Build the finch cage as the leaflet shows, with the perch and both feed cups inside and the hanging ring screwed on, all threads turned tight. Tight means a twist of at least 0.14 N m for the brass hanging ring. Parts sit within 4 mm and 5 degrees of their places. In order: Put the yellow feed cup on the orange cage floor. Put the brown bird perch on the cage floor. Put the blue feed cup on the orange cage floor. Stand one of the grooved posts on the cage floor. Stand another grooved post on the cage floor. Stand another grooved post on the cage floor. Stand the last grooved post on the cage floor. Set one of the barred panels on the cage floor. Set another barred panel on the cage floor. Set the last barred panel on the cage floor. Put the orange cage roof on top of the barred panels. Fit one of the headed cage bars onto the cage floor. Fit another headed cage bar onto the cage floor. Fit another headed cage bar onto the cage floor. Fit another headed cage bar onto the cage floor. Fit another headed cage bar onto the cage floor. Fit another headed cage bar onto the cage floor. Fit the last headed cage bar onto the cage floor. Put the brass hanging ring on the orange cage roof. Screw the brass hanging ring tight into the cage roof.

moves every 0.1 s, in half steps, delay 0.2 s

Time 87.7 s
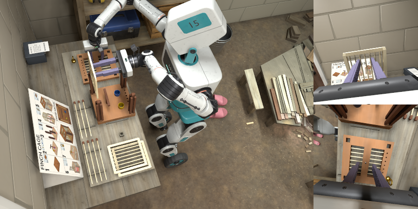C561 R455846507500600500405500469050e498770569 L461771438405508469469500595042e544730397

L500506500
L500512500499502498500
L500516500
L500516500
L500518500
L500520500
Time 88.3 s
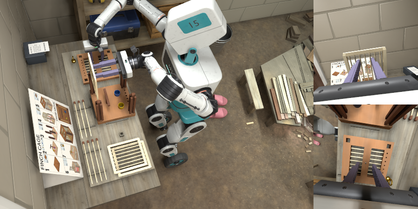C561 R455846507500600500405500469050e498770569 L461774438405508469469500595042e544730397

L500520500
L500518500
L500516500
L500514500
L500510500
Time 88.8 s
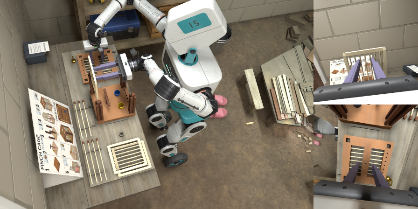C561 R455846507500600500405500469050e498770569 L461779438405508469469500595042e541732398

hold
hold
hold
L500518500
L500538500
L498556501
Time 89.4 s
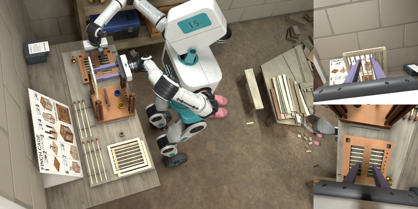C561 R455846507500600500405500469050e498770569 L461781438405508469469500595042e541733399

L500568500
L500574500
L500576500
L500576500
L500574500
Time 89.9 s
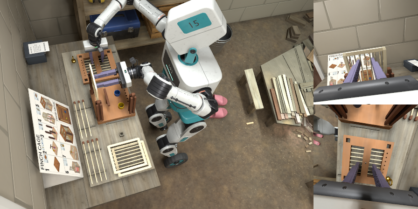C561 R455846507500600500405500469050e498770569 L460796438405508469469500595042e534741404

L500570500
L500564500e474552508
L500548500e479550496
L502532499e486538492
L502522499e492524498
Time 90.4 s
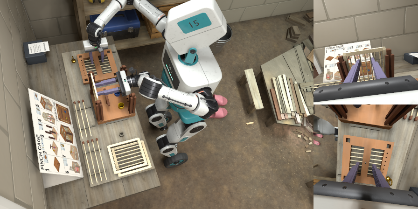C561 R455846507500600500405500469050e498770569 L460816439405508469469500595042e526755409

L500518500e494514501
hold
hold
L500502500
hold
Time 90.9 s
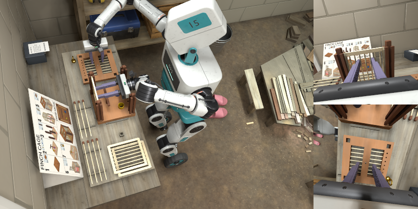C561 R455846507500600500405500469050e498770569 L461822438405508469469500595042e524761409

L500502500500500500510
L500502500500500500504
hold
hold
hold
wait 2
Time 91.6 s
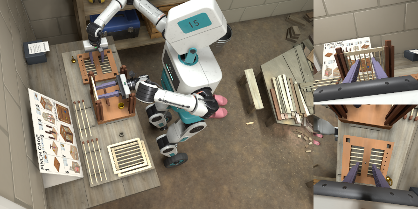C561 R455846507500600500405500469050e498770569 L461823438405508469469500595046e524761409

hold
L517498506
L532492511
L529474511
L519452505
L508432502
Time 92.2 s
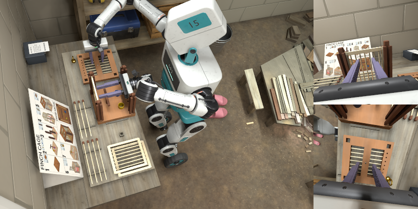C561 R455846507500600500405500469050e498770569 L465821440405508470469500595046e524761410

L502420499
L500420493505498497500e536432474
L500430484513496495500e541434467
L502448467522492494500
L502466452530488492500
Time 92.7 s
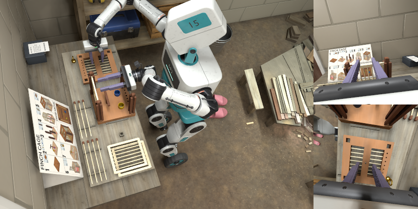C561 R455847507500600500405500469050e498770569 L467802439406511469468498595046e530747405

L505476444532484491500
L506480443530482492500
L508482442531480494500
L508486442532478495500
L511490443530476496500
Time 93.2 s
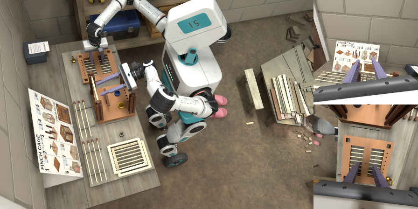C561 R455846507500600500405500469050e498770569 L468793426412528462455476586046e538740387

L514492444528476496500
L515494445527476498500
L517498446526474501500
L519502450526474501500
L520506451526474501500
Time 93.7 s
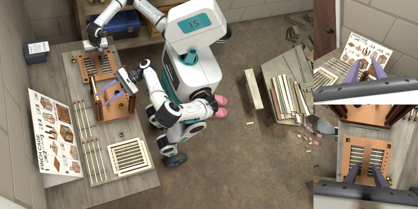C561 R455846507500600500405500469050e498770569 L471791410423543453437456564046e544741373

L524510454526474501500e519504473
L526514457524472502500e524490482
L528518461524472502500e520492484
L530522464524472502500e516504479
L532526468523472503500e514506480
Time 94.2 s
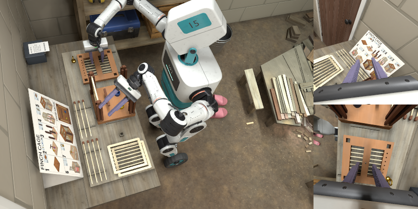C561 R455846507500600500405500469050e498770569 L478793397435554447425443533046e549742365

L533528474524472505500e518494487
L534528478524472505500e516494488
L533528481524472505500
L533530481523472503500
L532532484523472503500
